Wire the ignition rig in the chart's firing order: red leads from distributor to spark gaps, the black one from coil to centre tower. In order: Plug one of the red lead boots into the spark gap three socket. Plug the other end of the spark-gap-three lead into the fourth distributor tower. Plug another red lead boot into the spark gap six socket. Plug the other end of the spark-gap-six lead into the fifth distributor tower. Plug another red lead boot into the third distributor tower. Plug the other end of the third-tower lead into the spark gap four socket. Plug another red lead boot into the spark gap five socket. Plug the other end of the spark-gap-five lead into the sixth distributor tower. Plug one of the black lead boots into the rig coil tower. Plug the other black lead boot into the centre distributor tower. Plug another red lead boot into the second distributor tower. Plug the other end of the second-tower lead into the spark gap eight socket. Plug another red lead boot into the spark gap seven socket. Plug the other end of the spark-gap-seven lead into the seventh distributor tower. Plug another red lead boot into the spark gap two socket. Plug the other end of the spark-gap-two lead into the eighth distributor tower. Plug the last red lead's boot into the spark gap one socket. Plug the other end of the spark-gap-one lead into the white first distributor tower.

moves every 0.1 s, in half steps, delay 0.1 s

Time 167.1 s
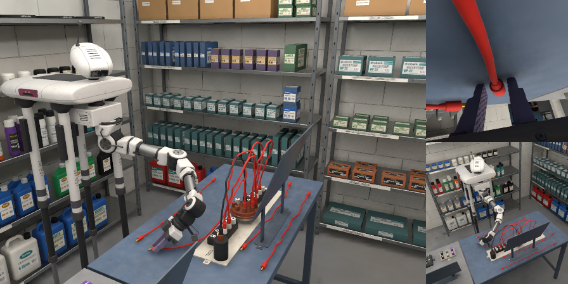C518 R439704546430570486520500402027e455647640

hold
hold
hold
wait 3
R500482500
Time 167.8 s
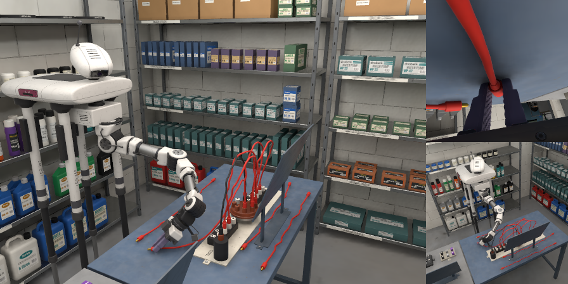C518 R439704546430570486521500402015e455647640

R500454500e506472506
R500422504500502494500e512446506
R498404508502506486500e510432512
R498396512502510480500e508420508
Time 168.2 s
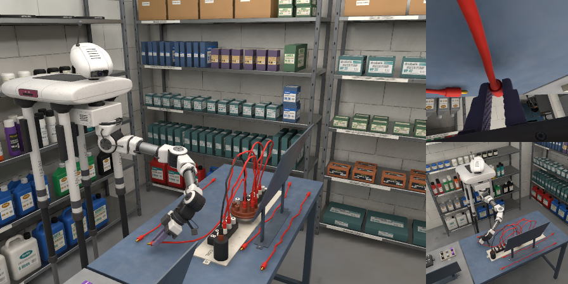C518 R439695546431571486520500402015e456642641

R498394512502512478500e502414506
R496392512502510476500e498414504
R498392514502510476500e492412502
R498394514502512474500
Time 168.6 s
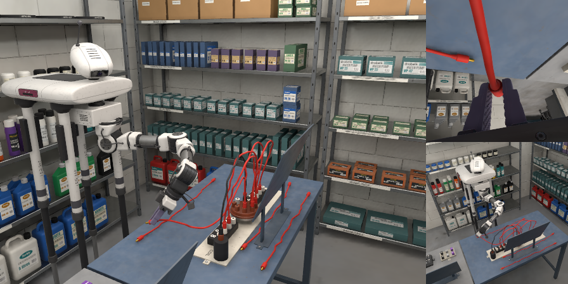C518 R439672549443582492513499401015e457624643

R500394514502512474500
R504398516502512470500
R510410520502514466500e476416504
R516428520500514464500
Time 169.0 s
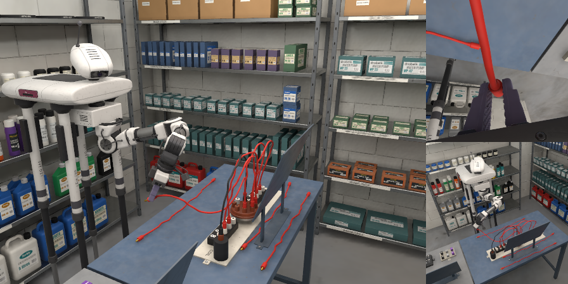C518 R439650552461592497504499400015e454606643

R522446522498512464500e486452514
R528464522498512464500e494476518
R532478522498512464500e500490520
R532492520496512464500e506498522
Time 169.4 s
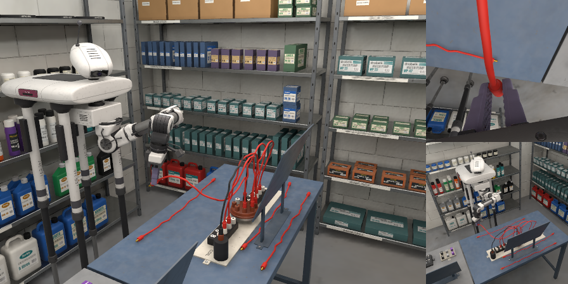C518 R444636557490599499493499400015e450595647

R536502520494512464500
R542510518494514464500e506496532
R546518516494514464500e512514530
R550526510494514464500e514520530
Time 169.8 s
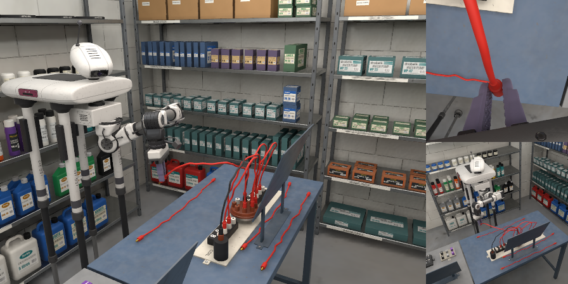C518 R451637561513599496484498401015e451594652

R556536508492514464500e514518534
R562548504490516466500e520538534
R568558498488518468500e524554536
R574568494488518468500e520550536
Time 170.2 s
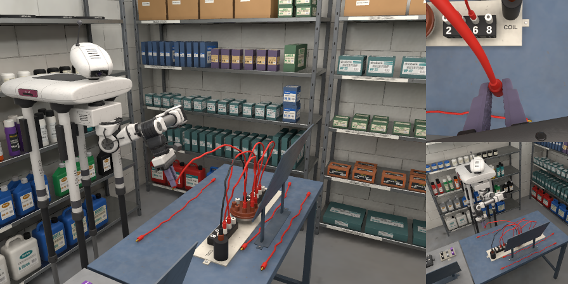C518 R463644563538592488473498404015e455600659

R578574493488518468500e514540532
R578576489488518470500e514544534
R580576487488516472500e512546524
R584574479490514478500e510546512
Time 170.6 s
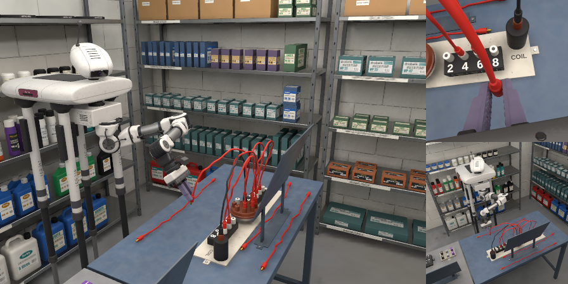C518 R481661561557578473459499409015e459612667

R584568471494510484500
R578554467496506490500
R566542466e502532472
R548536474
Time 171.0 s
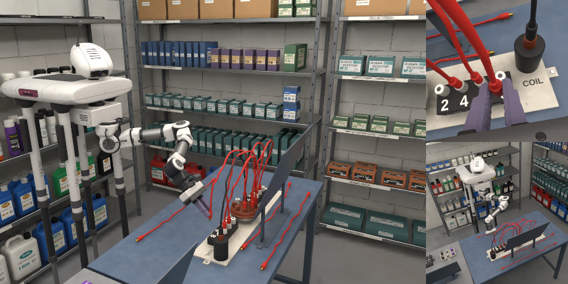C518 R497674556563571467453500412015e460620666

R530534484
R514520492
hold
R500500500
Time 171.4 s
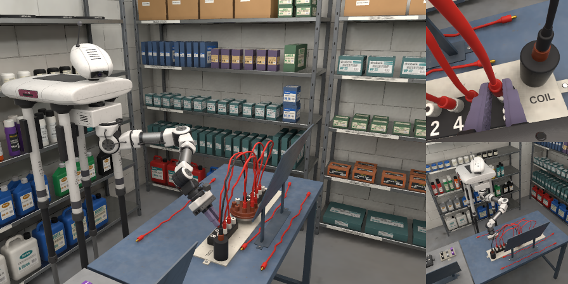C518 R504680552563570466453500412015e460625661

hold
hold
hold
R498506500498500496500
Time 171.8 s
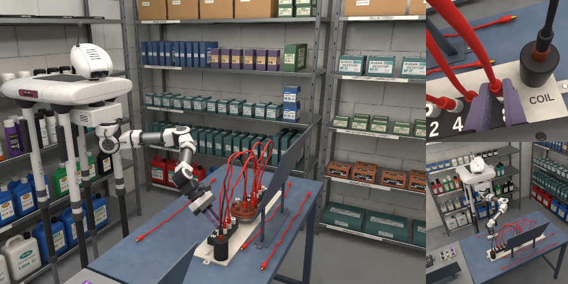C518 R504681552563570467453500412015e460625661

R498514498494500492500
R498516498496500494500
R500514498
R498510500
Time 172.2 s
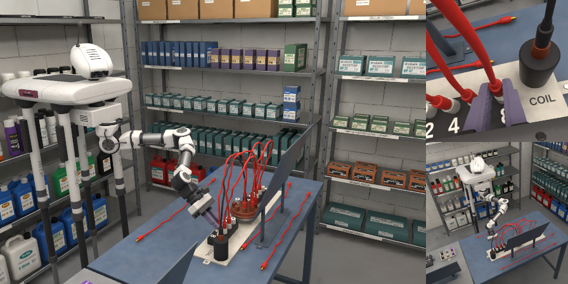C518 R504683552565567465453500412015e460627662

R496506502
R500506502500500500500
R502508500
R502508500
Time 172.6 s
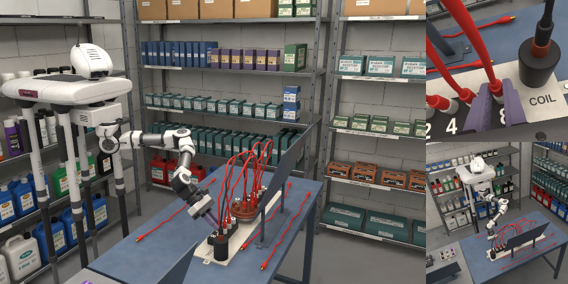C518 R504684552566566465453500412015e461628662

R500510502e500496498
hold
hold
hold
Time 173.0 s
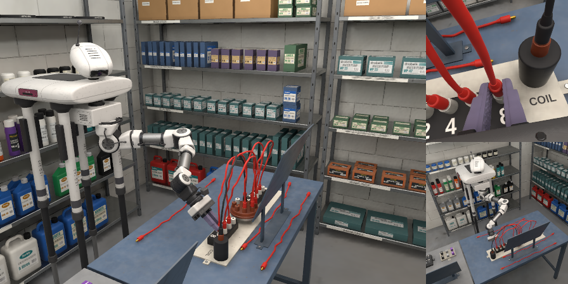C518 R504685552566566464453500412015e461628662

hold
R498514502500500498500
R498522502
R500526500502500502500
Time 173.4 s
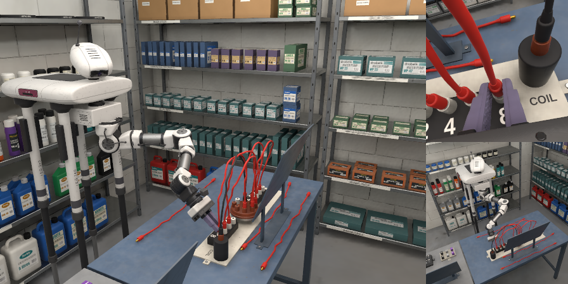C518 R504686552568564464453500412015e461629662

R502528500506500510500
R502528500508500514500
R502524500508500514500
R502518500508500512500
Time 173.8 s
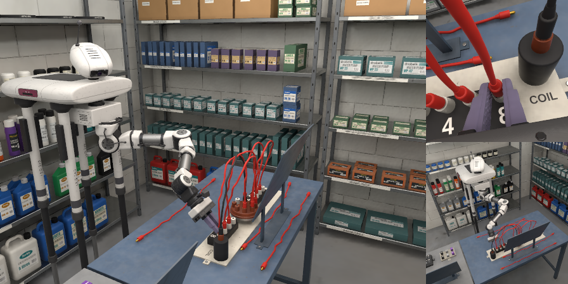C518 R504687552564569465452500412015e461629661

R502518500508500512500
R502512500
R500506500502498502500
R500502502500498498500e500496500
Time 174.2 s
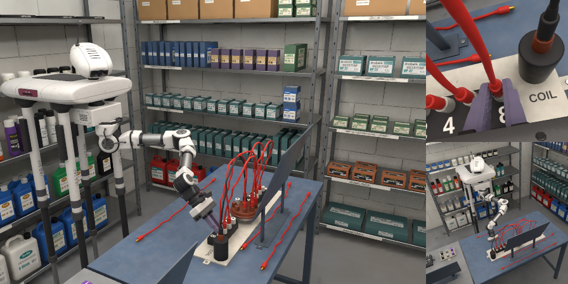C518 R504687552562571467453500412015e460628660

R500498502498500496500e500492504
hold
hold
hold
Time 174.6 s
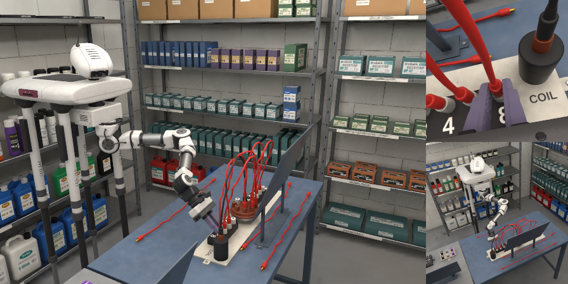C518 R504687552563570466453500412015e460628660

R500500500
R500502502500500500512
R500504502
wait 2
R498498500
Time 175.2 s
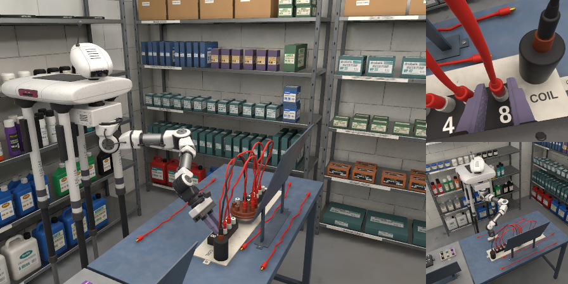C518 R504687552563570466453500412027e460628661

R486482506
R472466516500500500505
R452458528e500468526
R436458536e498462534
